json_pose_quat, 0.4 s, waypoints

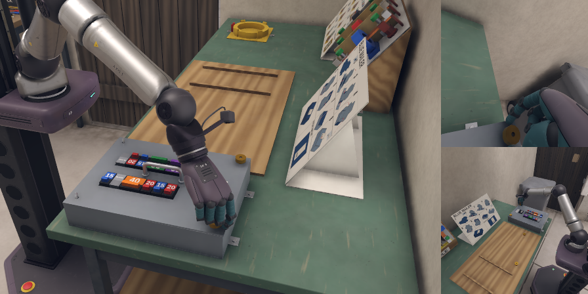R 682 -344 88, 0 1 -100, 76 -65 0, 15, tips 6 26 125, 24 66 126, 7 45 70, -10 41 62, -22 41 56. Base. Camera 845 -919 672, -21 80 -56, 96 27 1
{"arm": {"position": [0.682, -0.344, 0.088], "rotation": [0.003, -0.907, -0.420, -0.001], "gripper": 0.015, "thumb": [0.006, 0.026, 0.125], "index": [0.024, 0.066, 0.126], "middle": [0.007, 0.045, 0.070], "ring": [-0.010, 0.041, 0.062], "little": [-0.022, 0.041, 0.056]}, "base": [0.000, 0.000, 0.000]}

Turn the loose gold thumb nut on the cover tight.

{"arm": {"position": [0.682, -0.343, 0.088], "gripper": 0.000, "thumb": [0.012, 0.048, 0.122], "index": [0.023, 0.045, 0.120], "ring": [-0.010, 0.041, 0.061]}}
